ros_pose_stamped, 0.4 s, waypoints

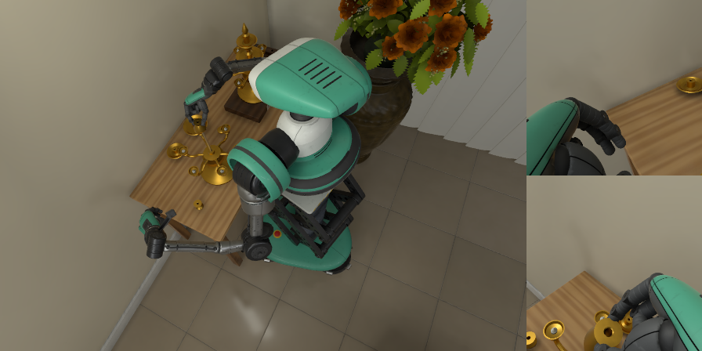R 392 160 1080, -22 33 -92, 83 56 1, 9, tips 19 29 124, 19 63 125, 6 45 62, -10 43 56, -22 42 51. L 301 487 917, 20 -38 -90, -98 -16 -15, 24, tips 14 -27 124, 24 -66 125, 7 -66 125, -10 -40 66, -22 -40 60. Base. Camera -317 461 2022, 36 -28 -89, -74 -67 -9
right_pose: {position: {x: 0.3921, y: 0.1596, z: 1.0798}, orientation: {x: -0.456, y: -0.867, z: -0.099, w: 0.176}}
right_gripper: {position: 0.0093}
right_thumb: {thumb_x: 0.0186, thumb_y: 0.0294, thumb_z: 0.1244}
right_index: {index_x: 0.0189, index_y: 0.0626, index_z: 0.1254}
right_middle: {middle_x: 0.0060, middle_y: 0.0448, middle_z: 0.0624}
right_ring: {ring_x: -0.0101, ring_y: 0.0433, ring_z: 0.0555}
right_little: {little_x: -0.0221, little_y: 0.0420, little_z: 0.0510}
left_pose: {position: {x: 0.3009, y: 0.4867, z: 0.9170}, orientation: {x: 0.732, y: -0.645, z: 0.208, w: 0.077}}
left_gripper: {position: 0.0237}
left_thumb: {thumb_x: 0.0144, thumb_y: -0.0273, thumb_z: 0.1242}
left_index: {index_x: 0.0237, index_y: -0.0658, index_z: 0.1254}
left_middle: {middle_x: 0.0065, middle_y: -0.0662, middle_z: 0.1251}
left_ring: {ring_x: -0.0097, ring_y: -0.0398, ring_z: 0.0658}
left_little: {little_x: -0.0218, little_y: -0.0396, little_z: 0.0595}
base: {forward: 0.0000, left: 0.0000, turn_left: 0.000}

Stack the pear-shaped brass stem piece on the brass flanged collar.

right_pose: {position: {x: 0.3916, y: 0.1595, z: 0.9783}, orientation: {x: -0.456, y: -0.867, z: -0.098, w: 0.177}}
right_gripper: {position: 0.0000}
right_thumb: {thumb_x: 0.0215, thumb_y: 0.0565, thumb_z: 0.1143}
right_index: {index_x: 0.0199, index_y: 0.0369, index_z: 0.1143}
right_middle: {middle_x: 0.0060, middle_y: 0.0448, middle_z: 0.0623}
right_ring: {ring_x: -0.0102, ring_y: 0.0435, ring_z: 0.0552}
right_little: {little_x: -0.0217, little_y: 0.0421, little_z: 0.0512}
left_pose: {position: {x: 0.3006, y: 0.4866, z: 0.9173}, orientation: {x: 0.732, y: -0.645, z: 0.208, w: 0.077}}
left_gripper: {position: 0.0241}
left_thumb: {thumb_x: 0.0145, thumb_y: -0.0272, thumb_z: 0.1242}
left_index: {index_x: 0.0241, index_y: -0.0667, index_z: 0.1252}
left_little: {little_x: -0.0217, little_y: -0.0396, little_z: 0.0596}
base: {forward: 0.0002, left: 0.0000, turn_left: 0.000}
